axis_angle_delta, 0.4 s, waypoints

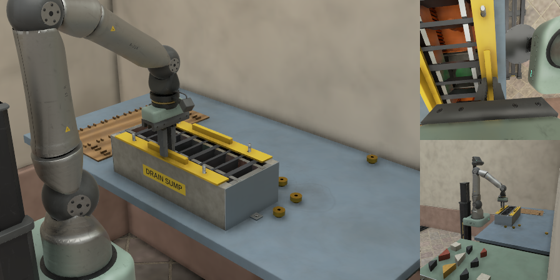R 341 44 124, 0 0 -100, -100 0 0, 11. Base. Camera -528 -1010 777, 63 65 -42, 72 -70 -2

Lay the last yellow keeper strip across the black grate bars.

position: 0.0 0.0 -0.2; gripper: 3.5
base: 0.0 0.0 0.0
